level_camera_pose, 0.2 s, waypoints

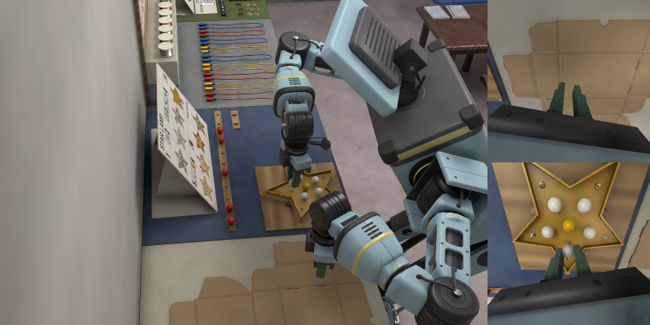R 163 1152 1205, -1 100 0, 36 0 -93, 21. L 205 1110 849, 1 100 0, -13 0 -99, 16. Base. Camera 1222, 1 67 74, 100 -1 0
R541788551499600500536500407021 L551778462501600500487500401016 B500500500

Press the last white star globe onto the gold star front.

R541790551500600500536500407010
